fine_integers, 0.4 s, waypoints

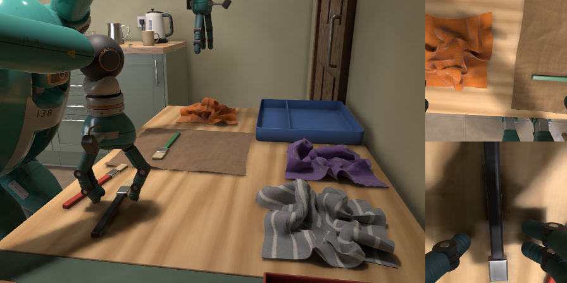R 446 -318 27, 0 1 -100, -100 -9 0, 48, tips 0 -33 146, 12 32 147, -12 32 146. L 509 201 242, 0 0 -100, 0 -100 0, 126, tips 0 75 145, 12 -74 147, -12 -74 147. Base. Camera 710 -861 318, -15 93 -32, 99 16 -1
44564,-31832,2667,-23158,21122,70,4803,0,-3311,14558,1151,3222,14671,-1151,3183,14645,50942,20114,24203,31416,-6,1,12610,0,7510,14546,1152,-7408,14653,-1152,-7408,14653,0,0,0

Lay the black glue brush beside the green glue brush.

44569,-31890,1822,-23029,21268,41,4613,0,-3370,14560,1151,3225,14673,-1152,3240,14646,50942,20112,24204,31414,-3,-1,12610,0,7510,14546,1152,-7408,14653,-1152,-7408,14653,13,-27,0
